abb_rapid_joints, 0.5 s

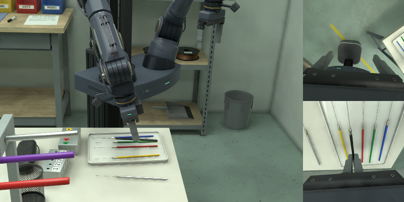R joints 38 32 2 82 -3 52 -85, 471 -478 64, 17 18 -97, -75 66 -1, 5. L joints -39 37 2 69 -16 87 44, 443 -45 285, 0 0 -100, 0 -100 0, 110. Torso joints 524. Camera 1222 -1320 680, -58 71 -40, 76 65 4
T_ROB_R: MoveAbsJ [37.9,31.8,1.7,82.2,-2.8,52.5,-85.5], vmax, fine, tool0;
T_ROB_R: g_MoveTo 4.5;
T_ROB_L: MoveAbsJ [-39.2,37.0,2.5,69.4,-16.5,87.4,44.1], vmax, fine, tool0;
T_ROB_L: g_MoveTo 110.0;
Set_torso [524.3];

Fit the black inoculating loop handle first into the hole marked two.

T_ROB_R: MoveAbsJ [26.2,31.4,-8.1,74.5,-21.3,64.5,-74.4], vmax, fine, tool0;
T_ROB_R: g_MoveTo 0.0;
T_ROB_L: MoveAbsJ [-39.2,37.1,2.5,69.3,-16.5,87.4,44.2], vmax, fine, tool0;
